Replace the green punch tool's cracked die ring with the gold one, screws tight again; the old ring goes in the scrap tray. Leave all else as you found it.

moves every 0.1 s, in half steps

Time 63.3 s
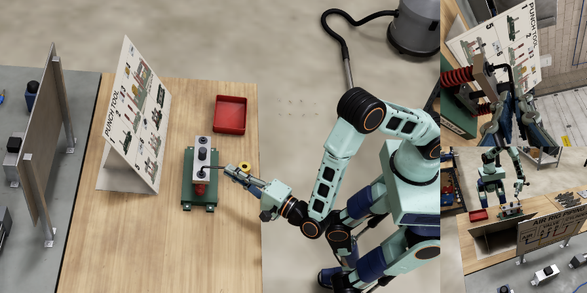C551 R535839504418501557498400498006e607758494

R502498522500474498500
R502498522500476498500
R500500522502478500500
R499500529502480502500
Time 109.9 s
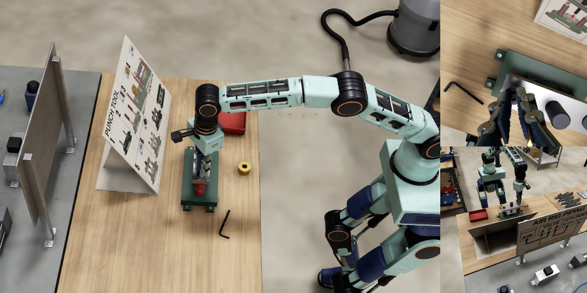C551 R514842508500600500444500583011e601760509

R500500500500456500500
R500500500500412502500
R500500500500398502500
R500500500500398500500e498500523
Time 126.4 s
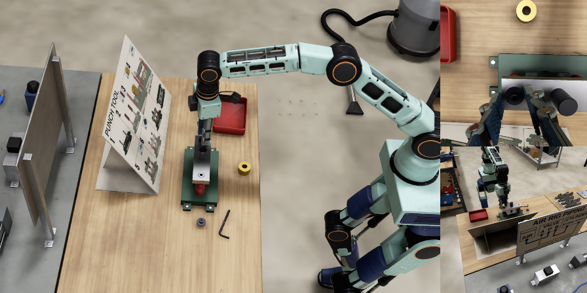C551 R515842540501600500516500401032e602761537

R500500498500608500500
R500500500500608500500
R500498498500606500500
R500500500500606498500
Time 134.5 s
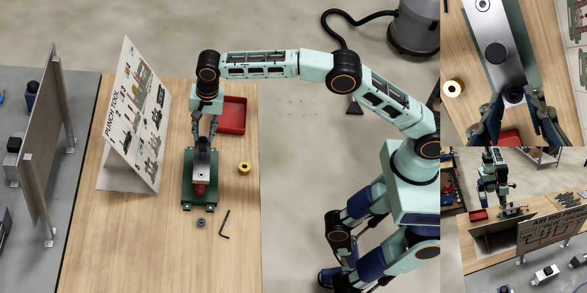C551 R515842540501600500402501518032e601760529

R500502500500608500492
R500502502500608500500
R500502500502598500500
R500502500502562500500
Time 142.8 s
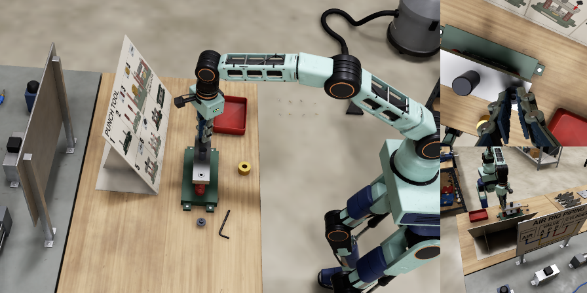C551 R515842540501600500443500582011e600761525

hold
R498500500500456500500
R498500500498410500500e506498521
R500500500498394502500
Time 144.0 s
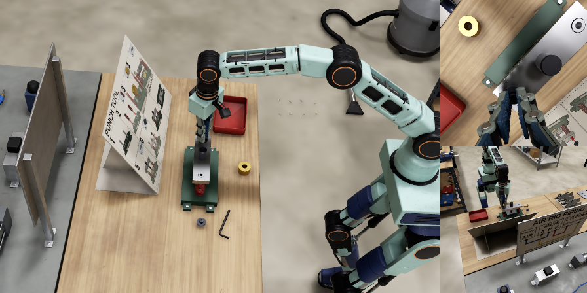C551 R514842540500600500452500412011e601760534

R502500500500392498500
R502500500500392500500
R502500500498394500500
R502500502498392500500e500508524
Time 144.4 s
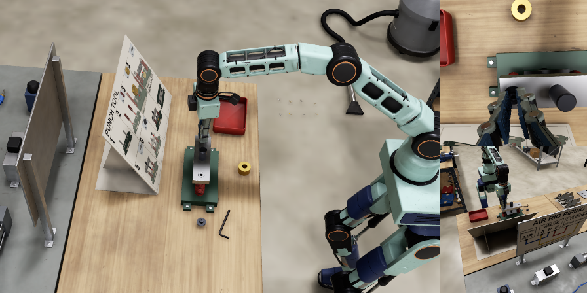C551 R514842540500600500530500405011e601761537

R502500502500392498500
R502500502500394500500
R502500502498394500500
R502500502498392500500
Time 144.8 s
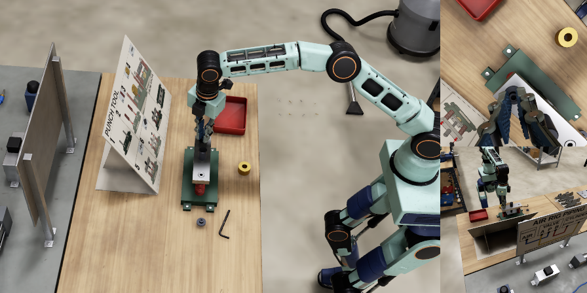C551 R514842540500600500590500456011e602762541

R500500502500392498500
R500500502500394500500
R500500502500392500500
R500500502498394500500
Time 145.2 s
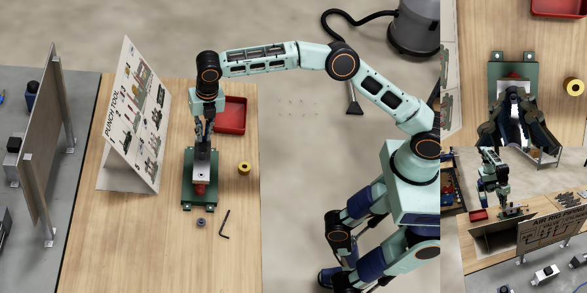C551 R515842540501600500594499534011e601764544

R500500502498394500500
R500500502498394500500
R498500502500400500500e501512518
R498500502500436500500
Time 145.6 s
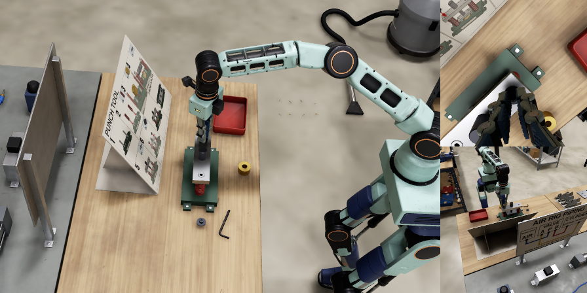C551 R515842540501600501546499589011e601766547

hold
hold
hold
R498500500500500502510
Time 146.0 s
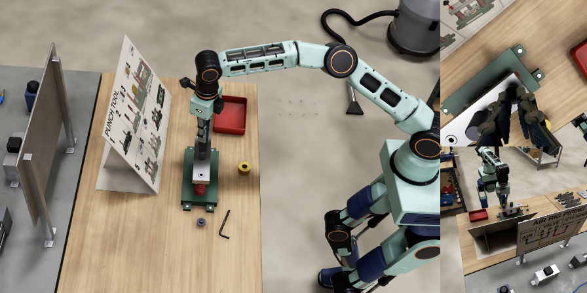C551 R515842540501600500542499591011e601767548

R498500500500500502509
hold
hold
R500500500500526500511
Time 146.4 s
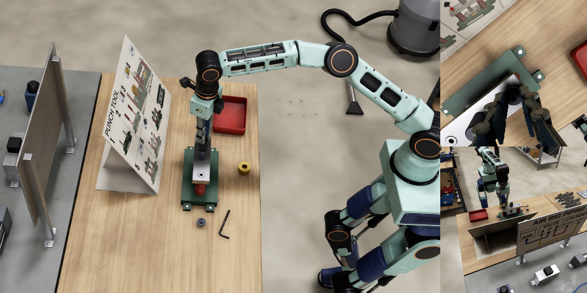C551 R514842540501600500544499590021e601766548

R500498500500568500500
R500498498500596500500
R502498498500606500500
R500498500502608500500
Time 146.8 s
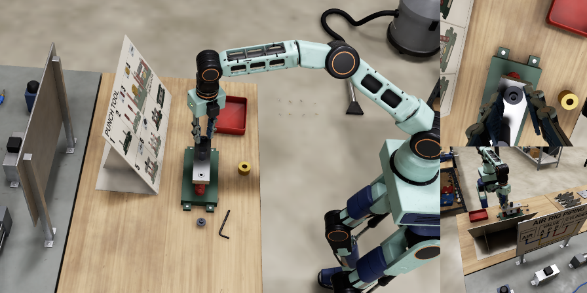C551 R515842540501600500592499539032e602764545

R500498500502608500500
R500500500500608500500
R500502502500606500500
R500500500500606500500
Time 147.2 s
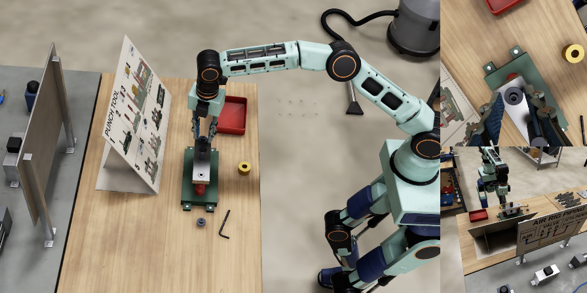C551 R515842540501600500592500461032e602762542

R500498500500606500500
R500498500502606498500
R500500500502606498500e498500488
R500502498500608500500
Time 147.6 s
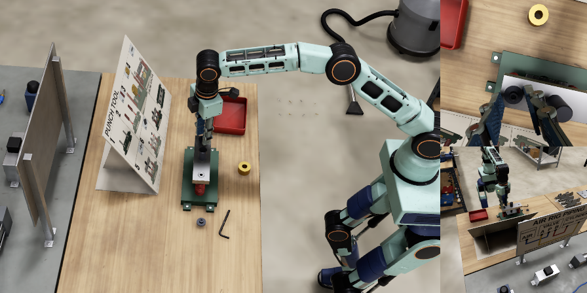C551 R514842540501600500535500406032e601762538

R500500502500606500500
R500500500500606500500
R500500498502606500500
R502500500502608500500
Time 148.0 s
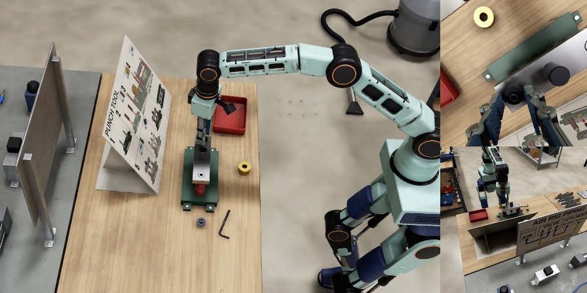C551 R515842540501600500457501410032e601760535

R500498500500606500500
R500500500500606500500
R500500500500608500500
R500500500500608500500
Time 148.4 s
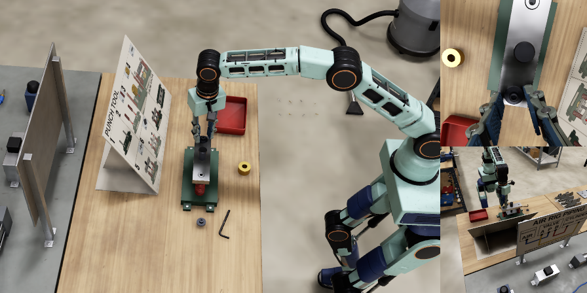C551 R515842540500600500405500469032e601760531

R500500502502608500500
R500502500502606498500
R500502498500606500500
R500502500500608500492
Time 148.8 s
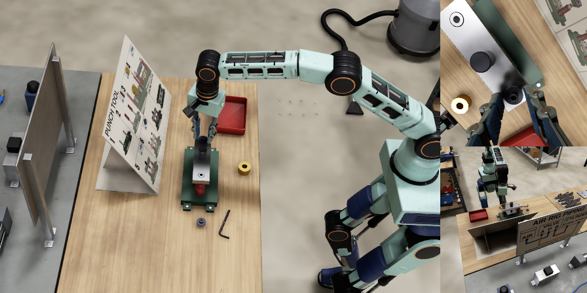C551 R515842540501600500412501547032e601760527

R500500502500606500500
R500502500502582500500e499502494
R500502500502540500500
R500500500500510500500
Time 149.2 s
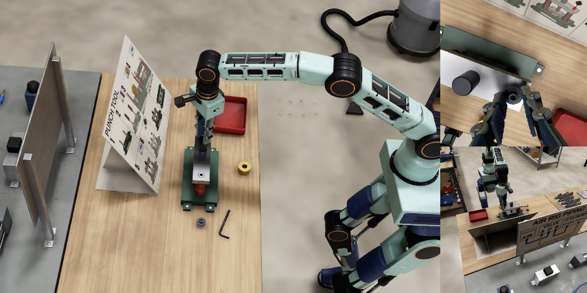C551 R515842540501600500443500582024e601760526

hold
R500500500500498500476
R500500500
R500500500500500500500
hold
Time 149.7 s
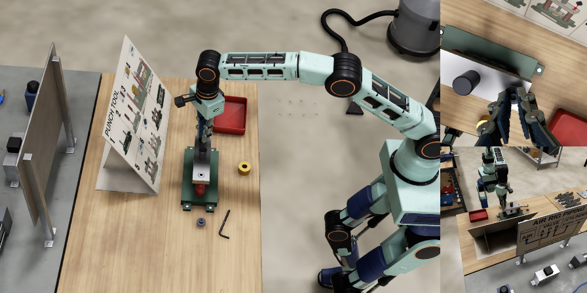C551 R515842540501600500443500582011e601760526

hold
hold
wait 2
R500500500500456500500
R500500500500410500500
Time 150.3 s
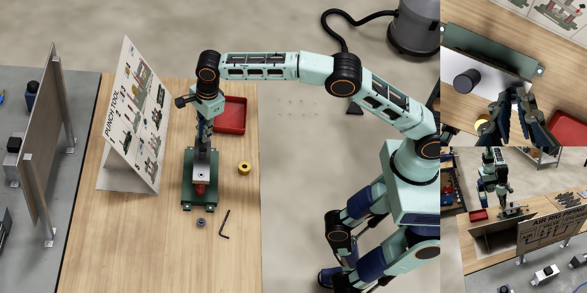C551 R515842540501600500433500574011e601760526

R500500500498394500500
R500500500498394500500
R500500500498392500500
R500500500498394500500
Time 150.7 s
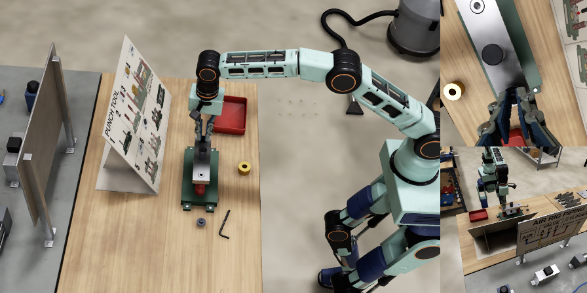C551 R515842540501600500400501503011e601760530

R500500500498394500500
R502500500498394500500
R502500500500394500500
R502500500500392500500
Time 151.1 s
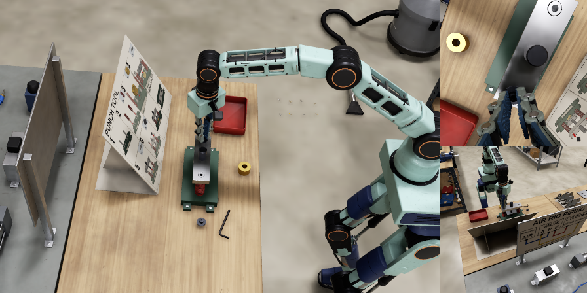C551 R514842540500600500428501431011e601760533

R502500500498392500500
R502500500498394498500
R502500500500394498500
R502500500500392500500
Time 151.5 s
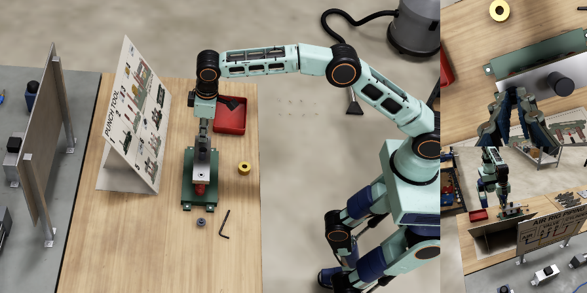C551 R514842540501600500500500400011e601761536

R502500502498392500500
R502500502498394500500
R502500502500394500500e500508522
R502500502500394500500
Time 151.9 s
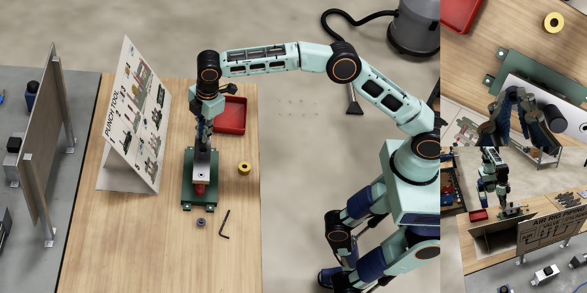C551 R514842540500600500573500431011e602762540

R502500502500394498500
R502500502500394500500
R502500502498392500500
R500500502498394500500
